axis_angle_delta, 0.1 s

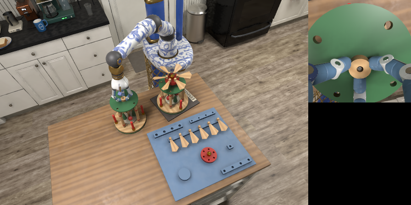R 474 -440 222, 7 -6 -100, -67 -74 0, 23, tips 0 -21 146, 19 11 146, -14 8 146. Base. Camera 1188 -456 1033, -59 15 -79, 35 93 -8

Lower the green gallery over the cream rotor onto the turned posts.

position: -0.1 -0.1 -0.5; gripper: 0.8; thumb: 0.0 0.9 -0.4; index: -1.4 -0.8 -0.7; middle: 1.4 -0.4 -0.7
base: 0.0 0.0 0.0
